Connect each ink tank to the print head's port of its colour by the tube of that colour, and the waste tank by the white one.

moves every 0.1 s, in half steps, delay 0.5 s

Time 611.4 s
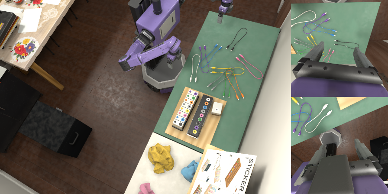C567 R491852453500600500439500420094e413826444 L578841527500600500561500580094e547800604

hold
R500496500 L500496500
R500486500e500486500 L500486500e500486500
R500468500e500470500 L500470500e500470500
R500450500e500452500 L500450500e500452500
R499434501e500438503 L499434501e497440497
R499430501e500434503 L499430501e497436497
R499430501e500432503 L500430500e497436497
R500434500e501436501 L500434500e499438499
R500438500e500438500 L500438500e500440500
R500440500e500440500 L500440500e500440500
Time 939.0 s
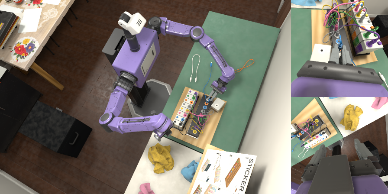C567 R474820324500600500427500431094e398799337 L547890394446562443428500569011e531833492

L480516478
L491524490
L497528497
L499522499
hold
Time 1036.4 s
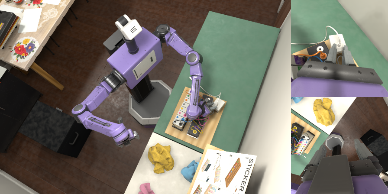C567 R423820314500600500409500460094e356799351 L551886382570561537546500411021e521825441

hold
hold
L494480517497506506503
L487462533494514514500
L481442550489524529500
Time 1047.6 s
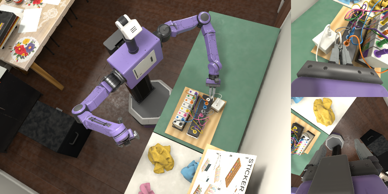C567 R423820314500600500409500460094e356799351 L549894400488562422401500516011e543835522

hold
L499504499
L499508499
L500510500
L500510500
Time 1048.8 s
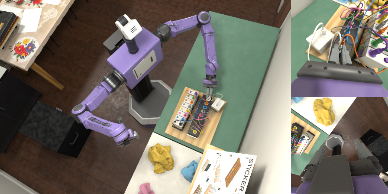C567 R423820314500600500409500460094e356799351 L546895400488562422401500516011e543836522

L500510500
hold
hold
L500522500
L500532500506500500500
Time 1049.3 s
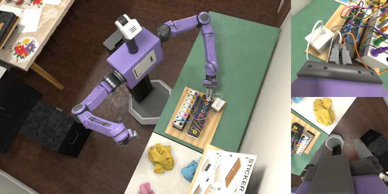C567 R422820314500600500409500460094e356799351 L546896400488562422401501516011e543836522

L500538500
L501540499508500500500
hold
hold
hold
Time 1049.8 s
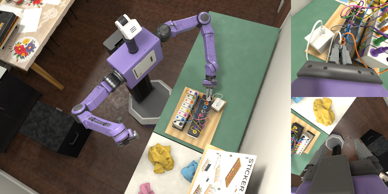C567 R422820314500600500409500460094e356799351 L546897400488561422401501516011e543836522

hold
hold
L501528501
L501518501504500502500
L501506501501500501500
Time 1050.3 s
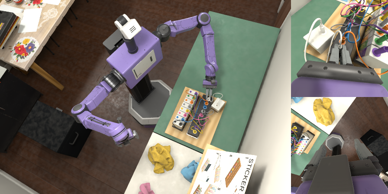C567 R422820314500600500409500460094e356799351 L546898400488562422401501516011e543837521

L503500503
L503498503501500501500
hold
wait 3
L501514501504500499500
L501526501507500499500
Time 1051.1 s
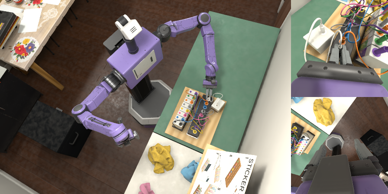C567 R423820313500600500408500460094e356799351 L546898400487561422401500516011e543837521

L501534501509500498500
L501538501
L501540501
hold
hold
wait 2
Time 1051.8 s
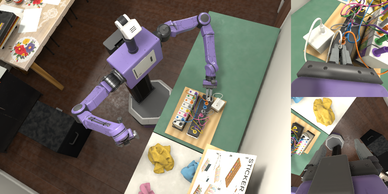C567 R422820314500600500409500460094e356799351 L546898400488562422401501516011e543837521

L501534501
L501518501507500502500
L501504504503500503500
L501498504
L501494504501500501500
L501494504500500500500
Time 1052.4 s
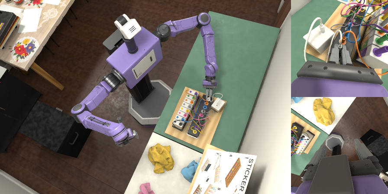C567 R422820314500600500409500460094e356799351 L546899400488561422401502516011e543837521

hold
hold
hold
hold
L501494504500500500510
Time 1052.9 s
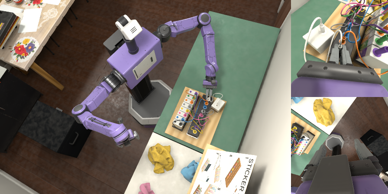C567 R423820313500600500408500460094e356799351 L546899400487562422401500516011e543837521

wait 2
L500500500
L501494504
L503480519
L504466534
L507454546
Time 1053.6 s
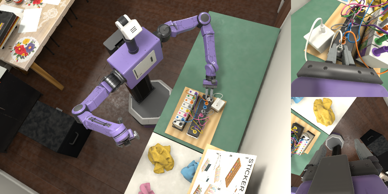C567 R423820314500600500409500460094e356799351 L546898400488562422401500516021e543836522

L507454546
L507462537
L503476524
L501486513
hold
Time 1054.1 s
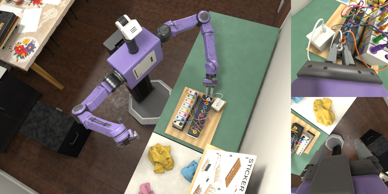C567 R423820314500600500409500460094e356799351 L547893405488562422401500516021e541835526

hold
hold
hold
hold
hold
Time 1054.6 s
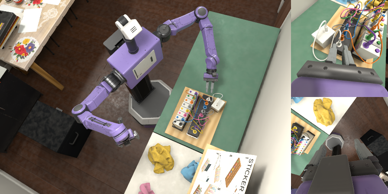C567 R423820314500600500409500460094e356799351 L547889409487562422401500516021e539833531

L501474501500500500539
L501446504
L502410517507500499500
L501390537517500498500
L503382568528500496500
L503386595538502494500
L504400613543502493500
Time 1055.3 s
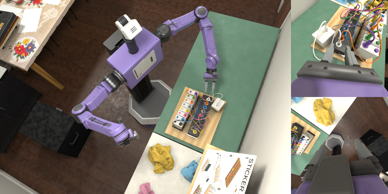C567 R423820314500600500409500460094e356799351 L547886409488562422401500516060e539832532

L505414621543502493500
L504430611538500494500
L505444594531500496500
L502462564
hold
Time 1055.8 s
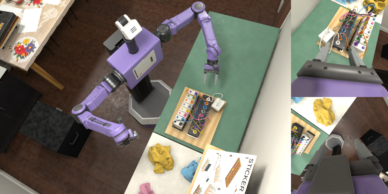C567 R423820314500600500409500460094e356799351 L548866421489574433401500516060e534827539

hold
L500498506
hold
hold
hold
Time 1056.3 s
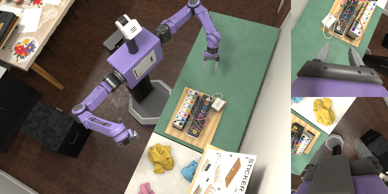C567 R423820314500600500409500460094e356799351 L549856437492585448401500516060e530826544

hold
hold
hold
hold
hold
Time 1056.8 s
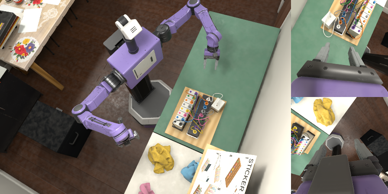C567 R423820314500600500409500460094e356799351 L548856438491585448401500517060e530826545

hold
hold
hold
hold
hold
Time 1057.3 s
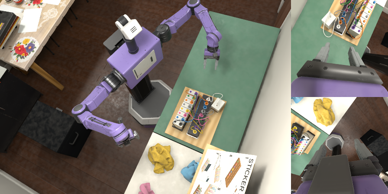C567 R423820314500600500409500460094e356799351 L549856437491585448401500517060e530826545

done
